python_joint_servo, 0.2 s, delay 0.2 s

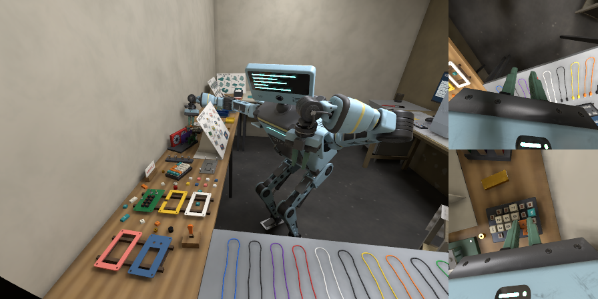R joints 134 83 -93 46 -66 92 -85, 451 -712 59, 28 35 -90, 77 -63 0, 17. L joints 19 121 41 104 124 -100 53, 433 383 252, -1 0 -100, -34 94 0, 26. Torso joints 243. Base. Camera 982 806 645, -43 -78 -46, -87 49 -1
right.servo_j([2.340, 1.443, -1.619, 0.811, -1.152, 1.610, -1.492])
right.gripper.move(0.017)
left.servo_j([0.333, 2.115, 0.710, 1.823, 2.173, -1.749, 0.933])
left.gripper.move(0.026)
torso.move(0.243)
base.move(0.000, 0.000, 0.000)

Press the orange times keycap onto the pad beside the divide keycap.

right.servo_j([2.326, 1.435, -1.622, 0.799, -1.141, 1.599, -1.500])
right.gripper.move(0.000)
